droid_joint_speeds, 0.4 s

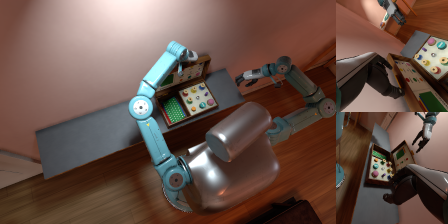R joints 68 95 -38 123 120 -72 -28, 376 -337 238, 2 -1 -100, 53 85 0, 32, tips 15 23 124, 21 70 125, 4 70 126. L joints 121 11 -89 69 112 -62 -36, 571 -55 309, 30 1 -95, -2 100 0, 47, tips 15 -4 124, 15 -89 125, 6 -43 75. Torso joints 251. Base. Camera 69 347 1136, 32 -23 -92, -40 -91 9

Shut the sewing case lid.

[-0.03, 0.13, -0.08, -0.03, 0.07, 0.07, -0.10, 0.66, 0.000, 0.000, 0.000, 0.000, 0.000, 0.000, 0.000, 0.000, 0.000, -0.05, -0.06, 0.00, -0.11, -0.02, 0.00, -0.08, 0.51, 0.000, 0.000, 0.000, 0.000, 0.000, 0.000, 0.000, 0.000, 0.000, 0.000, 0.000, 0.000, 0.000]
